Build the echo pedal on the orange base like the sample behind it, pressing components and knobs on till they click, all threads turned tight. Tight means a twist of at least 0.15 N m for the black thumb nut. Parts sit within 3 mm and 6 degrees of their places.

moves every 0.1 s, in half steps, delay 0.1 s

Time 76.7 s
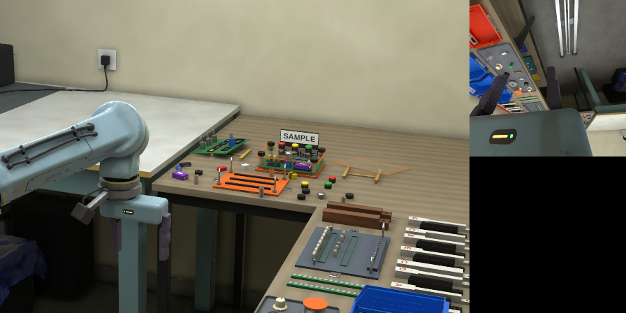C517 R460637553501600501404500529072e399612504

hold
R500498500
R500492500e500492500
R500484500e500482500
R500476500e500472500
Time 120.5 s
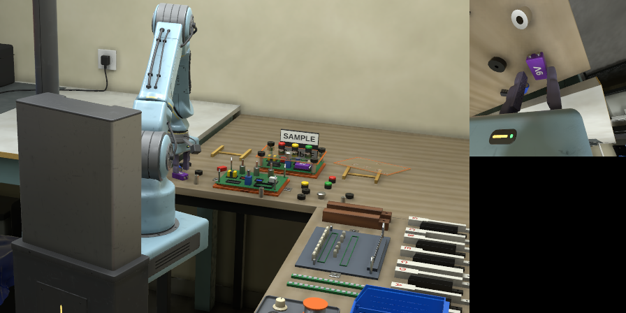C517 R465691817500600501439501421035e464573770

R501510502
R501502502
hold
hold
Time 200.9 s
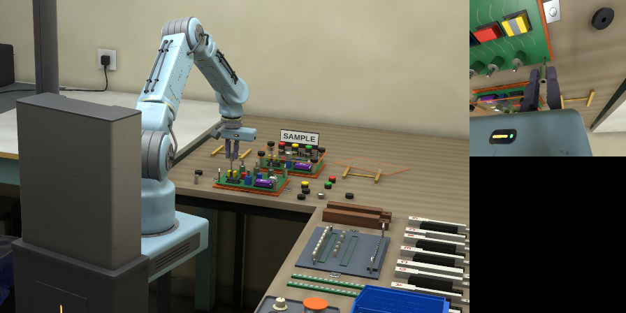C517 R504682833500600501405499530012e471582776

hold
R497500500
R497500497
hold
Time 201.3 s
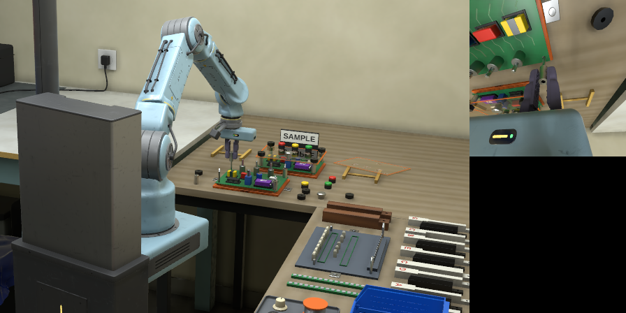C517 R504682833500600501405500530012e471582776

R500500497
R502500499
R503500497
R502500499
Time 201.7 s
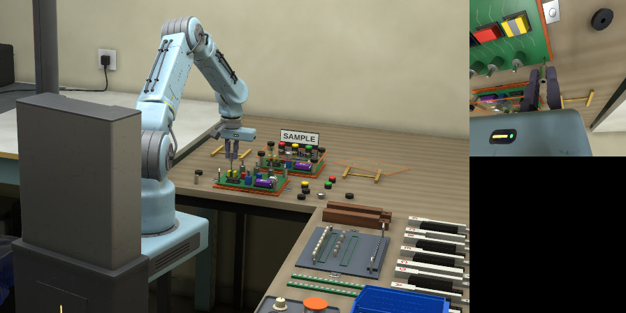C517 R504682832500600501405499530012e471582775

R500500500
R498504501
R500506500
R500504500
hold
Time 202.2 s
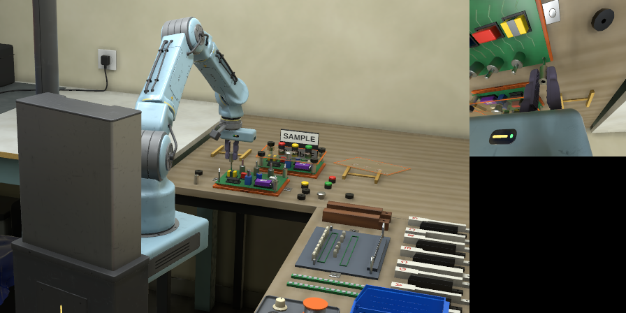C517 R504683833500600501405500530012e471583776

hold
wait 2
R500520500
R500536500
R500536500
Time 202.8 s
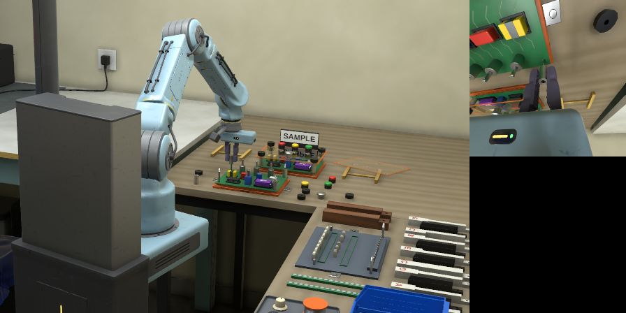C517 R504686832500600501405499530012e471583776

R500522500
hold
R500504500
hold
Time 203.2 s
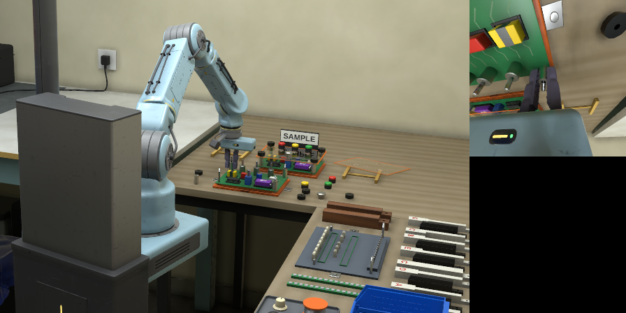C517 R504690832500600501405500530012e472586778

hold
R500500500500498500510
hold
hold
hold
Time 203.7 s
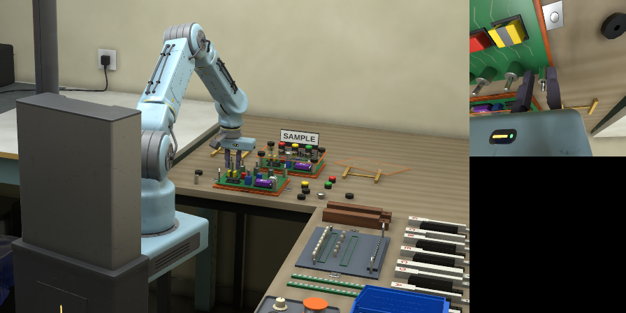C517 R504690832500600501404500529022e472586778

R498500501
R496500501
R496488501
R497466500
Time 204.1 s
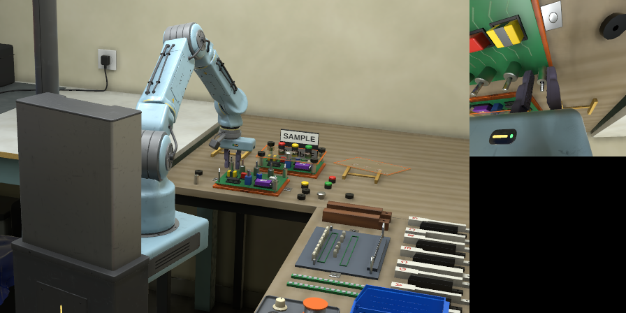C517 R504690833500600501404500529022e472586778

R496448495500502500500
R488442489500504500500e476464478
R472458474500508500500
R451488455499514498500
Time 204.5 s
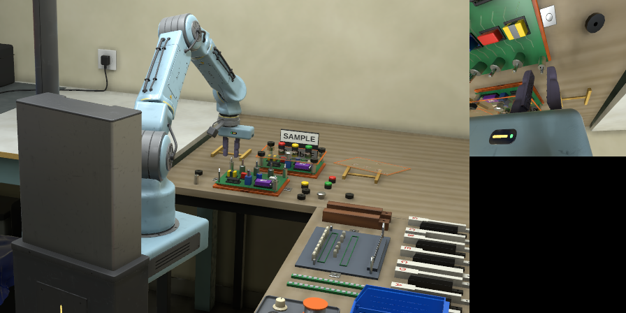C517 R502679831500600501405500531022e469580774

R437508443499520498500
R431514438498520501500
R433514439498520501500
R436514442500520500500
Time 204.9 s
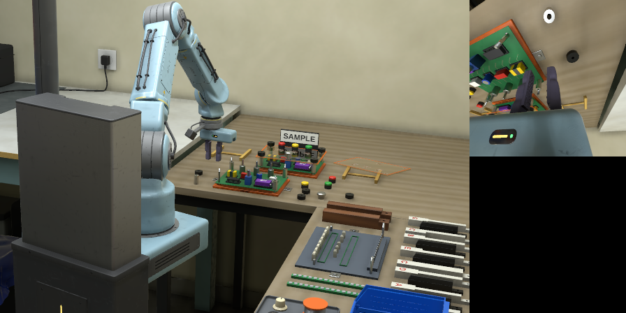C517 R488680819500600501410500544022e459572769

R447520454500516500500
R468528469500510500500
R488526486
hold
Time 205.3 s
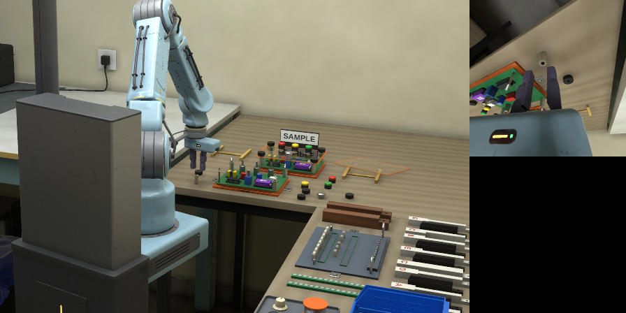C517 R478685810500600501415500553022e453569766

hold
hold
R498500501
hold
hold
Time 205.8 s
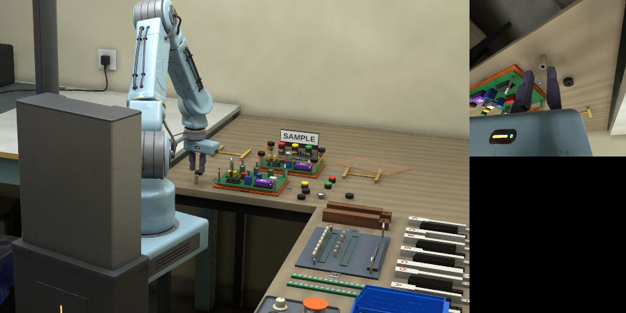C517 R478686810500600501415500553022e453570767

hold
R500516500
R498530501
R498536501
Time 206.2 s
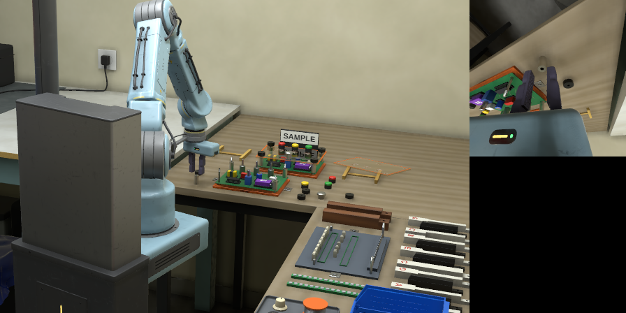C517 R478688810500600501415500553022e453570768

R500530500
R502520499
R502510499
hold
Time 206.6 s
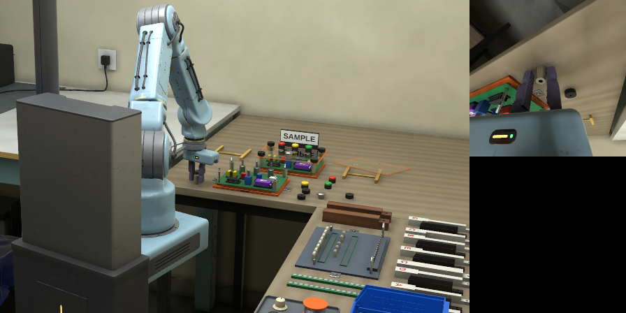C517 R478694810500600501415500553022e455574771

R502500499
hold
hold
R500500500500500500477
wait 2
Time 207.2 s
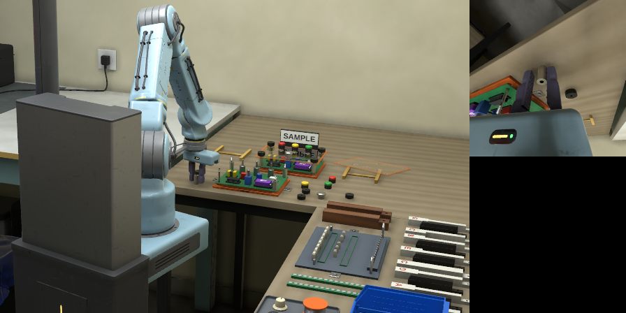C517 R478694810500600501415500553022e455574771

hold
hold
hold
R500496500
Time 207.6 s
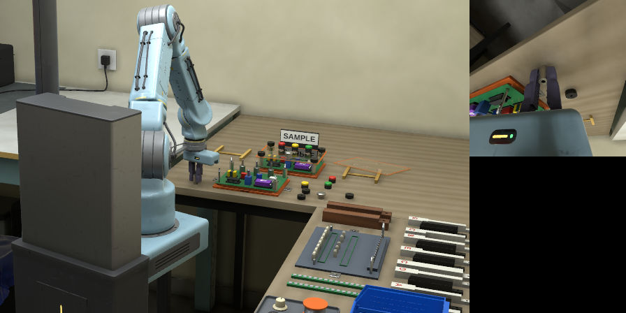C517 R478694810500600501415500553012e455574771

R500476500
R506452498
R528440492
R551442485
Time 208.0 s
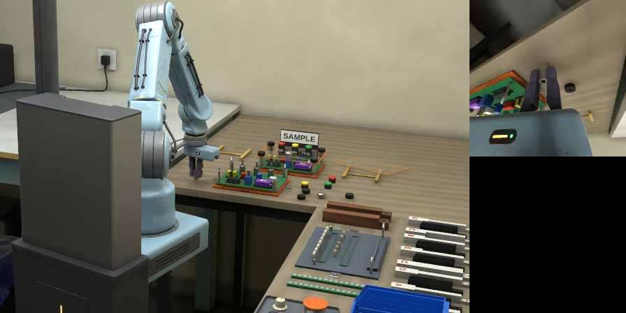C517 R479689810500600501415500553012e454571768

R568446481
R570456479
R553480485
R532506491
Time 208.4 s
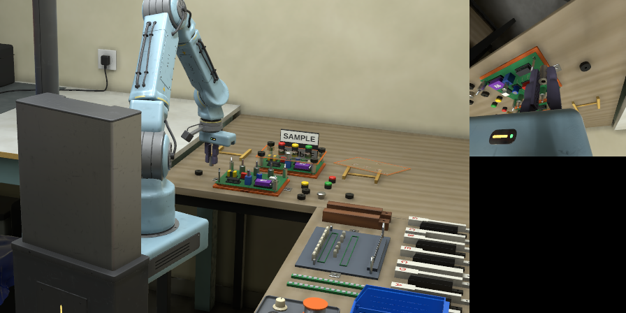C517 R492677806500600501415500553012e461564761

R513512497
hold
hold
hold
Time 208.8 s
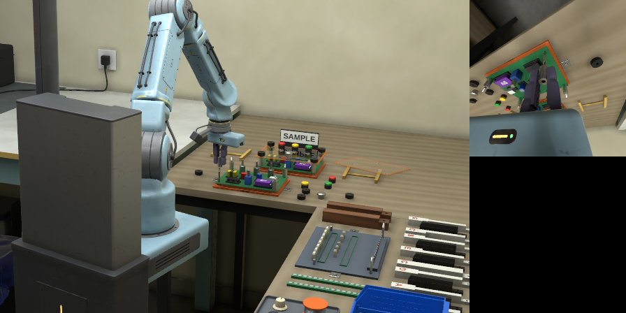C517 R496678805500600501415500553012e464565762

hold
R499504498
R497506500e494504505
R498508501e495506507
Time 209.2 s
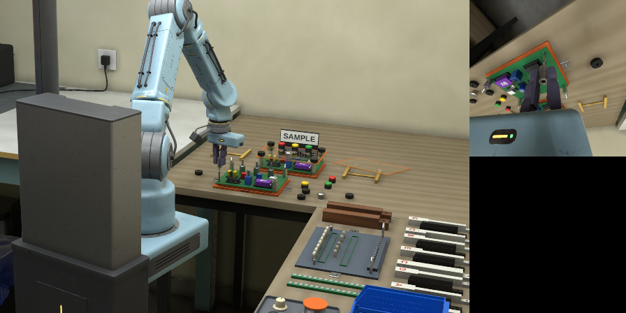C517 R496678804500600501415500553012e464565762

R498508501e500504506
R502508499e501504504
R500506500
R500504500
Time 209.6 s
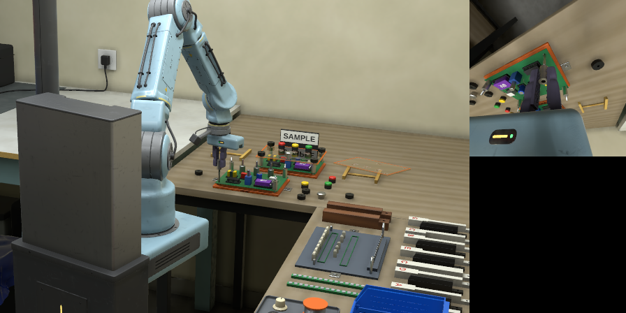C517 R496680804500600501415500553012e463566763

hold
R500500500
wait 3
R500506500
R500510500
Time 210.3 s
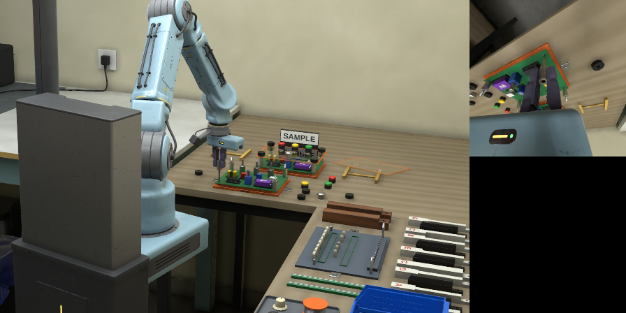C517 R496680805500600501415500553012e463566763

R500512500
R500510500
R500508500
hold
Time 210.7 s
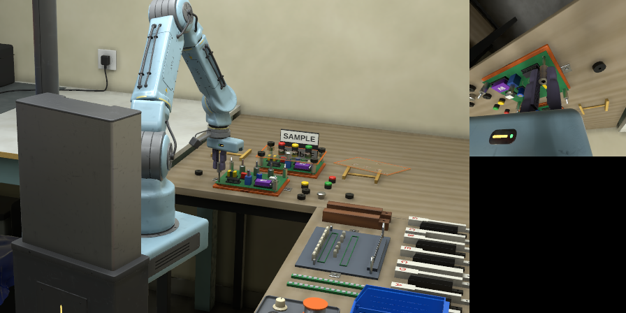C517 R496682805500600501415500553012e464567764

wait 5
R500506500
R502504499
hold
R503504497
hold
R501502502
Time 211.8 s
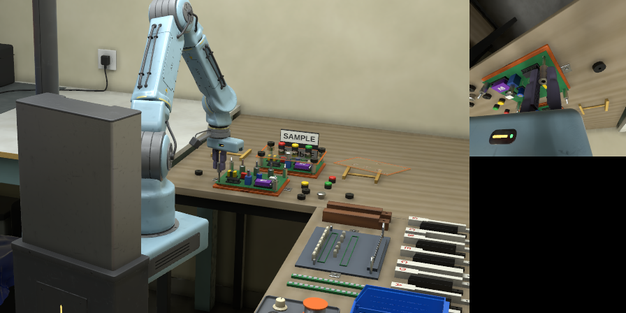C517 R496682804500600501415500553012e464567764

hold
R500500503
R497500503
R496500501
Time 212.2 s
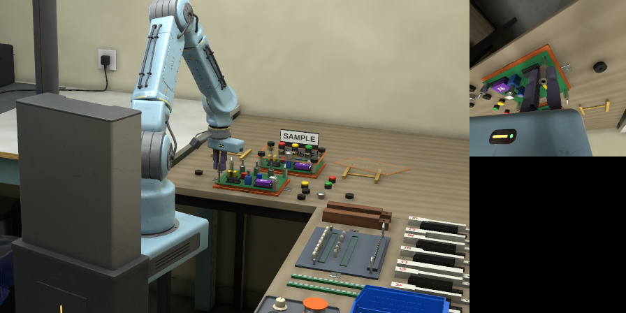C517 R496682805500600501415500553012e464567764

R496500498
R497500497
R500500497
hold
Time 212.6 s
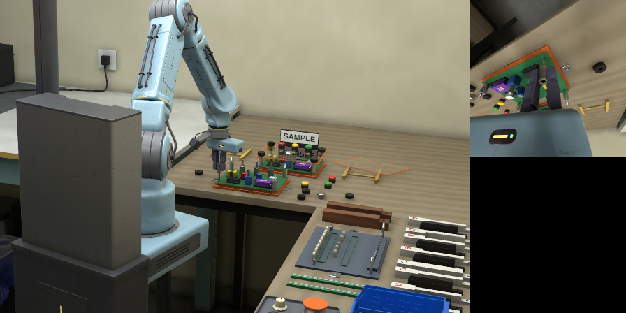C517 R496682805501600501415500553012e464567764

hold
R500500500
R500502500
R500504500
R500504500
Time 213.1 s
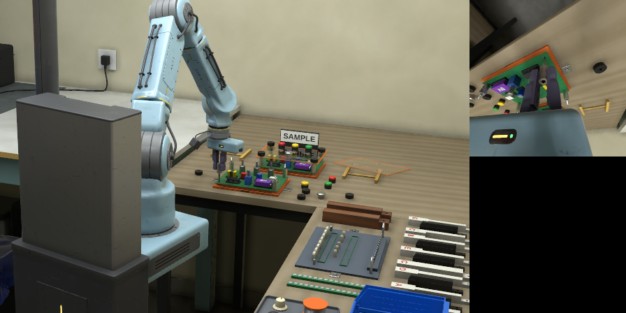C517 R496683804500600501415500553012e464567764

hold
hold
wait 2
R500520500
R500538500
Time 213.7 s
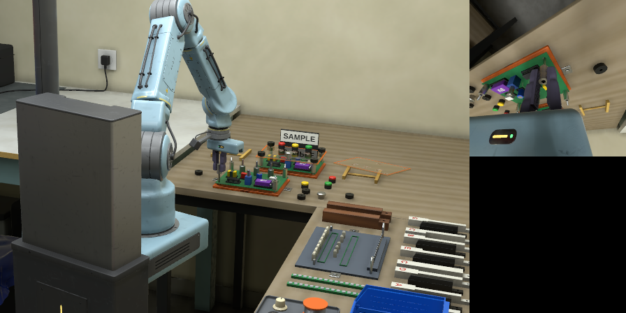C517 R496683804500600501415500553012e464568764

R500536500
R500522500
R500510500
hold
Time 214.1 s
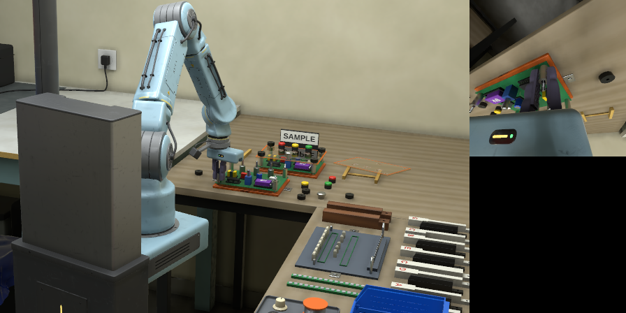C517 R496690804500600501415500553012e466572768

hold
R500502500500500500513
hold
hold
hold
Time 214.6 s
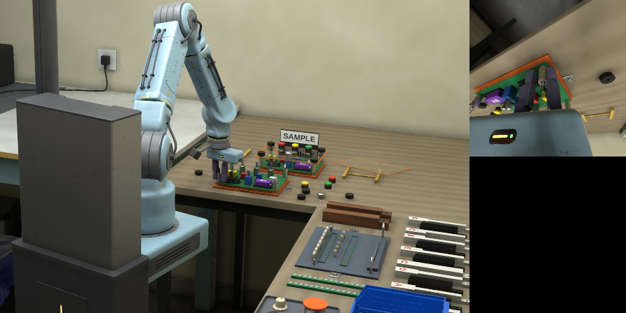C517 R496690804500600501415500553024e466572768

R498498501
R497498503
R497486503
R498464501
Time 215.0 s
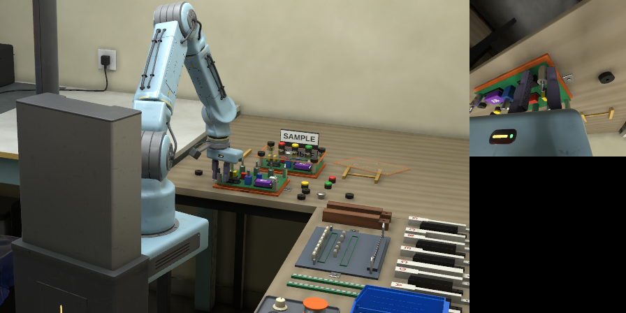C517 R496690805500600501415500553025e466572768

R501448502502496499500
R507446505503492495500
R525458523511474485500
R548474549520446472500
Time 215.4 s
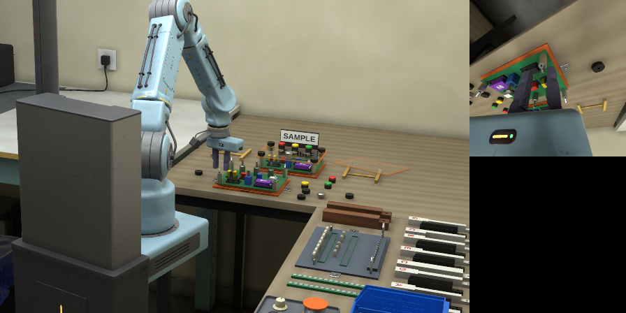C517 R496681805502600502414501551025e463566763

R571488563525442468500
R583494568523458472500
R589494566522474476500
R591492562520478477500
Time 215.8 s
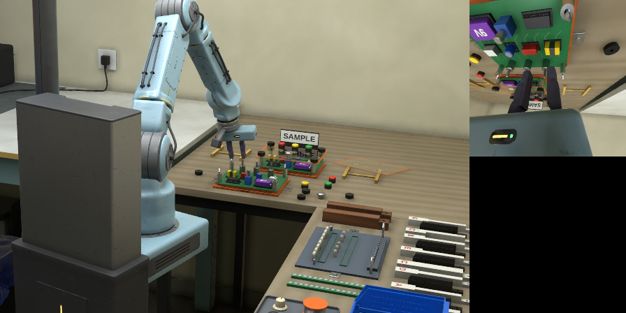C517 R510676818519596522403515519025e469566762

R594490559520476477500
R595488558519476476500
R597486554519476476500
R597484551517474474500
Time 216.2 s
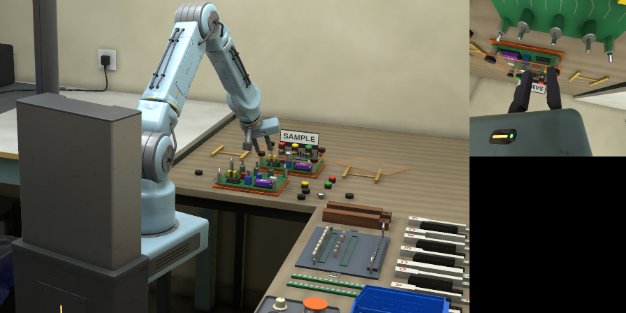C517 R530674830530587539405530504025e482571763

R602482547516474473500
R600480543516474470500
R601480537516472470500
R603480533515470468500
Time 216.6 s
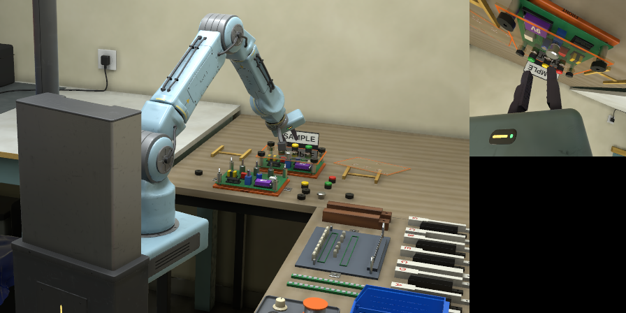C517 R552670840537575555414550491025e498578761

R605480526512468465500
R604480519511466464500
R600480509510466462500
R597484498508466464500
